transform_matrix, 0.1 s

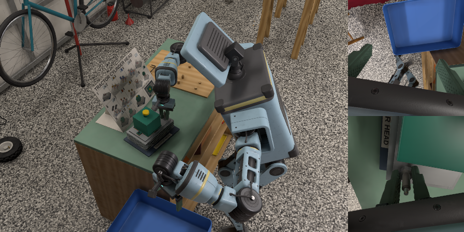R 437 -79 103, 0 0 -100, 97 -24 0, 20. L 374 512 257, 0 0 -100, 70 -72 0, 110. Base. Camera 277 1221 1399, 6 -71 -70, -100 -5 -4
right matrix: 0.244 0.970 -0.001 0.437 0.970 -0.244 0.002 -0.079 0.001 -0.001 -1.000 0.103; gripper: 0.020
left matrix: 0.716 0.698 -0.001 0.374 0.698 -0.716 0.000 0.512 -0.001 -0.001 -1.000 0.257; gripper: 0.110
base: 0.000 0.000 0.000

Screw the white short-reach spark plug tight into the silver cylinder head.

right matrix: 0.662 0.750 0.000 0.437 0.750 -0.662 0.002 -0.081 0.001 -0.002 -1.000 0.103; gripper: 0.016
